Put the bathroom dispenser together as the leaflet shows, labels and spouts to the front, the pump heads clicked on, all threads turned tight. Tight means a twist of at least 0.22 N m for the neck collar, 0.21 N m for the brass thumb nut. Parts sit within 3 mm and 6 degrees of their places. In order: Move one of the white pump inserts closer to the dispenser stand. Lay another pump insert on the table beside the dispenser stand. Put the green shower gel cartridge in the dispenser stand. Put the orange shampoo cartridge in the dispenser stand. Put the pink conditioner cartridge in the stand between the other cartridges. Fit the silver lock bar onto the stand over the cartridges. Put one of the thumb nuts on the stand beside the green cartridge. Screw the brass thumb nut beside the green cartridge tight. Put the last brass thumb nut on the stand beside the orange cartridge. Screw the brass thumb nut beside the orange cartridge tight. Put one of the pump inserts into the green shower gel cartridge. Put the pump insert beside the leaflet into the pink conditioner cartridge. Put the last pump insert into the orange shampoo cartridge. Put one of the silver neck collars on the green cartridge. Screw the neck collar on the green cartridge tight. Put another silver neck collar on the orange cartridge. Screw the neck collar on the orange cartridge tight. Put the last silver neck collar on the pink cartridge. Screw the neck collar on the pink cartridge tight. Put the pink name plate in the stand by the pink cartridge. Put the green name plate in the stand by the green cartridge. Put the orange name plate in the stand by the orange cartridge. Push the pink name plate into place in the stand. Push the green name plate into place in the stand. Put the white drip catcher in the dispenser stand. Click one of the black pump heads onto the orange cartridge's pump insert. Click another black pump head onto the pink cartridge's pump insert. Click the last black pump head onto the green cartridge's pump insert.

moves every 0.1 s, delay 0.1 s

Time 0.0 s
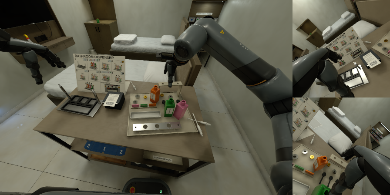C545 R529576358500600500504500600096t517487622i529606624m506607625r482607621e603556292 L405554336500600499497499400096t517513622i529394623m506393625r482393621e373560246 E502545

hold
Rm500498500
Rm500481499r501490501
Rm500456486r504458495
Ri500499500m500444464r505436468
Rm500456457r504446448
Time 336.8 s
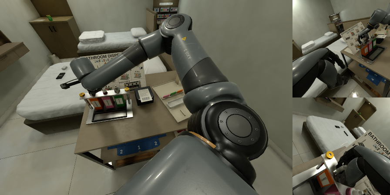C548 R421603350501600500442500581026t516527623i526570625m506568624r486542556e524528339 L343569286534594505485511402012t517474624i525433625m506456575r487460566e379549198 E462548

R499500500501527500500
R499500499500529500500t505523493i499486496e476500493
R500500500500530500500
R500500500501529500500
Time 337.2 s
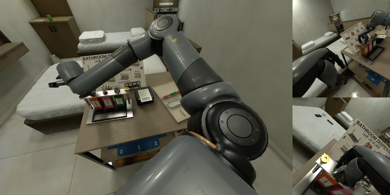C548 R421603350501600500479500598026t516527623i526570625m506568624r486542556e515528337 L343569286534594505485511402012t517474624i525433625m506456575r487460566e379549198 E462548

R499500500501529500500e474503490
R499500500501529500500
R500500500501529500500
R500499501500529500500
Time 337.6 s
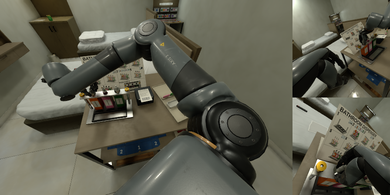C548 R421603351501600501523499597026t516526623i526570624m506568624r486542556e504530333 L343569286534594505485511402012t517474624i525433625m506456575r487460566e379549199 E462548

R499499501500529500500e477507487
R500499500501525500500
R500499500501519500500
R501499500500510500500t510523493i499488497
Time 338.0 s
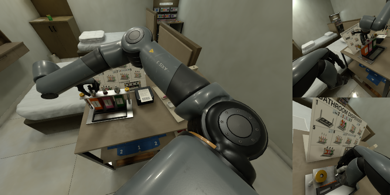C548 R420603351501600502559498581025t512526623i525568624m506568624r486542556e495533328 L343569286534594505485511402012t517474624i525433625m506456575r487460566e379549198 E462548

R501499500500504500500
hold
Rt512524493
hold
hold
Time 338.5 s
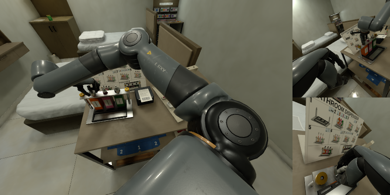C548 R420603351501600502563498578026t513526623i525568624m506569624r486542556e493534327 L343569286534594505485511402012t517474624i525433625m506456575r487460566e379549198 E462548

R501499500
R502499500
Rt512524492
hold
hold
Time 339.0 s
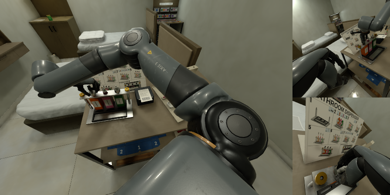C548 R421603351501600502563498578026t514526623i525568624m506569624r486542556e493534328 L343569286534594505485511402012t517474624i525433625m506456575r487460566e379549198 E462548

R501499500500508500500
R501499500500515500500
R501499500500520500500e484500487
R501499500500524500500e478495480
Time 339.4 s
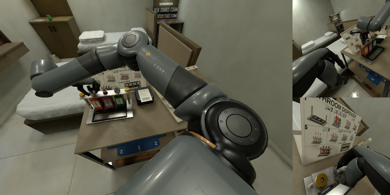C548 R421603351500600502570499571026t515526623i525568624m506569624r486542556e491535326 L343569286534594505485511402012t517474624i525433625m506456575r487460566e379549198 E462548

R501499500500526500500e476499478
R501499498500526500500e478504478
R502499497500522500500t505523492i499492497e482505481
R502498495500517500500t500519494m500486495
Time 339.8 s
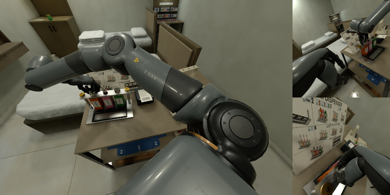C548 R421603352501600502591499542021t523529622i525564623m506569624r486542556e483535317 L343569286534594505485511402012t517474624i525433625m506456575r487460566e379549198 E462548

R502498494500510500500e492504492
Re496500496
R501499494t501521493 L501498497
hold
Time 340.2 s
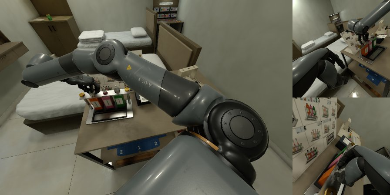C548 R421603352501600503596499527022t521528623i525563623m506570624r486542556e479536313 L343569286534594505485511402012t517474624i525433625m506456575r487460566e379549198 E462548

Rt500516495i500497499m500489496
Rt500505499i500499500m500496499
Rt501499500i500501500m500501500
R500499494t501499500i500501500m500501500
R501499495t500499500i500501500m500502500
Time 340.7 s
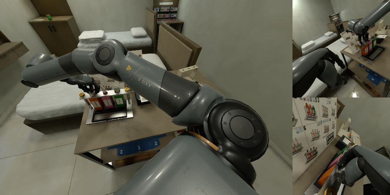C548 R421603352501600503596499527024t521527623i525564623m506571624r486542556e479537313 L342569286534594505485511402012t517474624i525433625m506456575r487460566e379549198 E462548

Rt499498500i500501500m500502500 L501500499
R500500497t498493500i500505500m500505500r500499502
Rt496491500i501509501r500499505
Rt495491500i501510501m500502500r500499505
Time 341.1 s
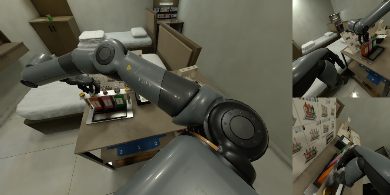C548 R421602351501600502596499526031t522524623i525568624m506574624r486542557e479536313 L343569286534594505485511402012t517474624i525433625m506456575r487460566e379549198 E462548

R500500500t496496500i501506501r500499505
Rt498500500i500501500r500499505
Ri500499500r500499505
hold
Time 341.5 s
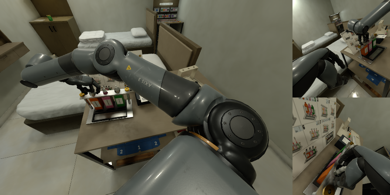C548 R421602351501600502596499527043t517516623i526577625m506576624r487541563e479537313 L343569286534594505485511402012t517474624i525433625m506456575r487460566e379549198 E462548

hold
R500499500
R500495500
R501490500
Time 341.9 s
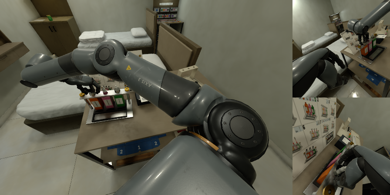C548 R420602351501600502596499527042t517517623i526576625m506576624r487540566e479537313 L343569286534594505485511402012t517474624i525433625m506456575r487460566e379549198 E462548

R501488500
R501490500
R500494500
hold
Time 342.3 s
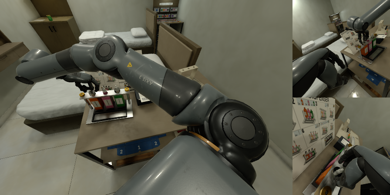C548 R421598351501600502596499527042t517517623i526576625m506576624r487540566e479534314 L342569286534594505485511402012t517474624i525433625m506456575r487460566e379549198 E462548

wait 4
R500500499
hold
hold
hold
Rt500499500i500502500
Rt500493502i501509502m500491497
Rt500482501i502519501m500476480
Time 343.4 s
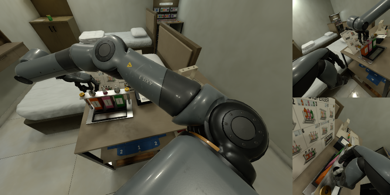C548 R420598351501600502596499527042t517517623i526576625m506576624r487540566e479534313 L343569286534594505485511402012t517474624i525433625m506456575r487460566e379549198 E462548

Rt500475499i502524499m500469460
Rt500477497i502521497m500478460
Rt500485497m500493474
Rm500498490
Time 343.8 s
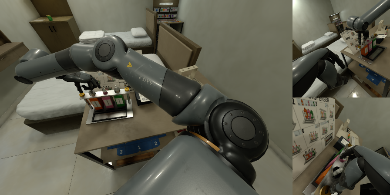C548 R420598351501600502596499527062t517494624i528600625m506545589r487540566e479534313 L343569286534594505485511402012t517474624i525433625m506456575r487460566e379549198 E462548

Ri500501500m500499494
Rm500499495
hold
hold
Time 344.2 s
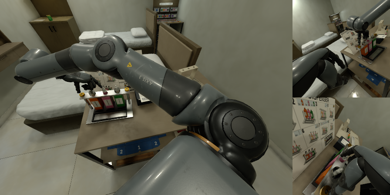C548 R420598351501600502596499527071t517487622i529606624m506544576r487540566e479534313 L343569286534594505485511402012t517474624i525433625m506456575r487460566e379549198 E462548

hold
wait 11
R500498500t500502501
R501490498t500513502i499494501
R502483493t500518502i499489501e503482496
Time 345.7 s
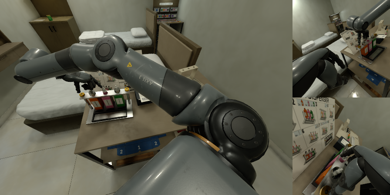C548 R420597351501600502596499527070t517488622i529605624m506544575r487540566e479534313 L343569286534594505485511402012t517474624i525433625m506456575r487460566e379549198 E462548

R506485481500498500500i499487501e507468494
R513491469501497500500t500510500i499488500e513458494
R526495467501497500500t500510500i499488500e521450493
R540498473500498501500t500507500i499488500e530451497 L501499500
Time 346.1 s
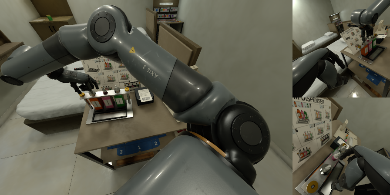C548 R425592341500600503595499530044t517506624i527590625m506544575r487540566e483521312 L343569286534594505485511402012t517474624i525433625m506456575r487460566e379549199 E462548

R550500492500498501500t500507500i499489500e538460506
R554500510501497500500t500503500i500495500
R555500519501497500500i500496500
R554500520500497500500
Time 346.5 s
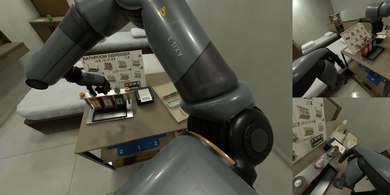C548 R446591340499600505594500534031t517514624i526578625m506544575r487540566e498503313 L343568286534594505485511402012t517474624i525433625m506456575r487460566e379549199 E462548

R554500519500497500500t500501500
R554500518501497500500t500502500i500496500
R554500519502497500500t500510498i499489498m500500498r500500498
R554499519502497500500t500502500i500498500m500501500r500500501
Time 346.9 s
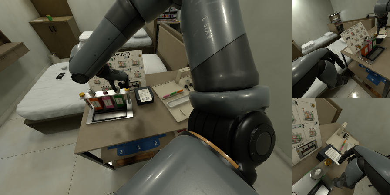C548 R470591349497600506592500538028t517515624i526575625m506544575r487540566e519496318 L343568286534594505485511402012t517474624i525433625m506456575r487460566e379549199 E462548

R554500519501497500500i501504500m500500501r500500501e558505511
R554500519501497500500m500500501e569522518
R554502520501498500500t500498500e575536517
R554504521501498500500i500501500e576546510
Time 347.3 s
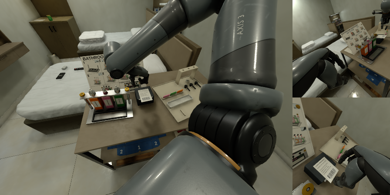C548 R494591357496600507590501543027t517517624i526576625m506544575r487540567e546499323 L343569286534594506485511402012t517474624i525433625m506456575r487460566e379549199 E462548

R553505522502497500500e571552501
R553507523502497500500e564551490
R552510524502498500500e554545482
R551512525502498500500
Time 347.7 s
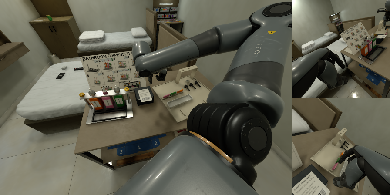C548 R517594367495600508588501547027t517516624i526577625m506544575r487540567e577520324 L343568286534594505485511402012t517474624i525433625m506456575r487460566e378549198 E462548

R550514527502498500500
R549516528502497501500
R548518528502497501500
R547519527502497500500e515505480
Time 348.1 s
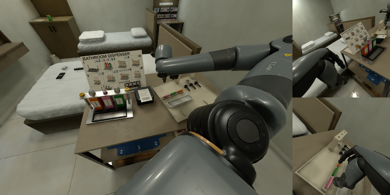C548 R539601378493599509586501551027t517516624i526577625m506544575r487540567e594532313 L343568286534594505485511402012t517474624i525433625m506456575r487460566e379549198 E462548

R546519528502497500500
R546519528501497501500
R546519528501497501500
R546520528502497501500
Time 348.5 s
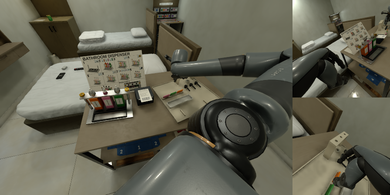C548 R559609390492599510584501555028t517516624i526577625m506544575r487540567e599534305 L343569286534594505485511402012t517474624i525433625m506456575r487460566e379549198 E462548

R546520529502497501500
R546519529502498501500
R545518529502498501500
R545519529502497501500
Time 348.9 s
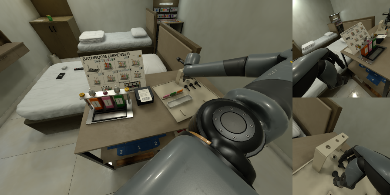C548 R580618402491599511581501558028t517516624i526577625m506544575r487540567e599534305 L343569286534594505485511402012t517474624i525433625m506456575r487460566e379549198 E462548

R541519528502497502500
R534519525502498501500
R517519521
R502518517
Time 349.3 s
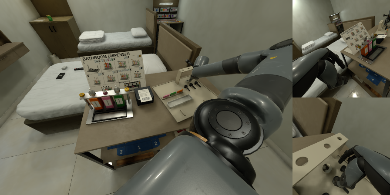C548 R597626413489599512579501561028t517516624i526577625m506544575r487540567e595533312 L343569286534594505485511402012t517474624i525433625m506456575r487460566e378549198 E462548

R496512510501500501500
hold
hold
hold
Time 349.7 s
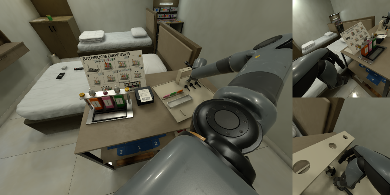C548 R596631416489599513579501561028t517516624i526577625m506544575r487540567e590534318 L343569286534594505485511402012t517474624i525433625m506456575r487460566e379549198 E462548

hold
hold
hold
hold
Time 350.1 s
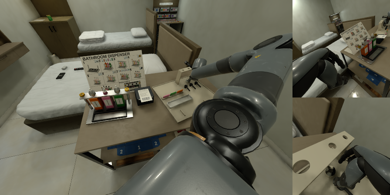C548 R596631416488598513579501561028t517516624i526577625m506544575r487540567e590534318 L343569286534594505485511402012t517474624i525433625m506456575r487460566e379549198 E462548

R497506502
R494512505
R494513506
R495511505
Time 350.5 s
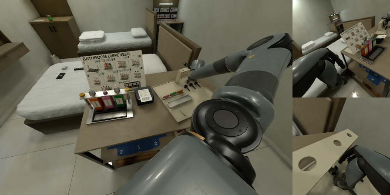C548 R594634418488598513579501561028t517516624i526577625m506544575r487540567e588535320 L343569286534594505485511402012t517474624i525433625m506456575r487460566e379549198 E462548

R495510504e496507506
R496508504
R498505502
hold
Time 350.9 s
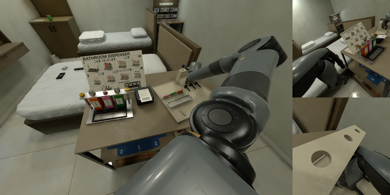C548 R592638420488598513579501561028t517516624i526577625m506544575r487540567e586538324 L343569286534594505485511402012t517474624i525433625m506456575r487460566e379549198 E462548

hold
hold
hold
hold
Rt500505500i500495500
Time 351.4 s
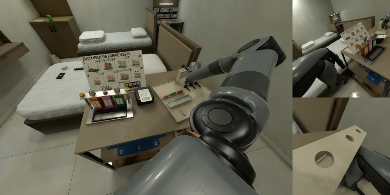C548 R592638420488598513579501561028t517516624i526577625m506544575r487540567e585538324 L343569286534594505485511402012t517474624i525433625m506456575r487460566e379549198 E462548

hold
Rt500505500
Rt500504500i500496500
Rt500504500i500496500
Rt500504500i500496500
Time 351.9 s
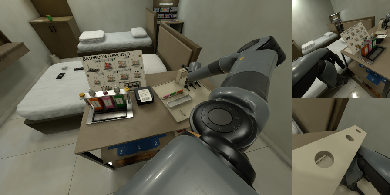C548 R592638420488598513579501561020t517521624i526572625m506544575r487540567e585538324 L343569286534594505485511402012t517474624i525433625m506456575r487460566e379549198 E462548

Rt500500499i500499500
Rt500509498i499491498m500500499r500500498
Rt502519495i499482494m500500497r500500497
Rt503526492i498476491
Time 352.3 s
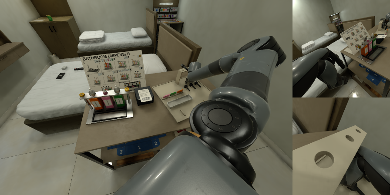C548 R592638420488598513579501561017t517523623i526569625m506544575r487540567e586538324 L343569286534594505485511402012t517474624i525433625m506456575r487460566e379549198 E462548

R502496498t504525493m500500497r500500497
R506488493t505525493i498477492m500500497r500500497
R509482490m500500497r500500497
R510479489m500500497r500500497
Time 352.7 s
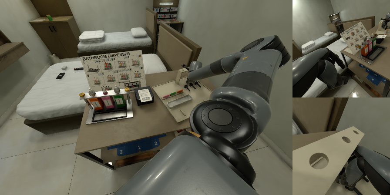C548 R594636418489598513579501561014t514525623i525568624m506544571r487540563e587537322 L343569286534594505485511402012t517474624i525433625m506456575r487460566e379549198 E462548

R507478488i498476491m500500497r500500497
R501477488500499500500
R490476487m500500497r500501497
R475472487499498500500
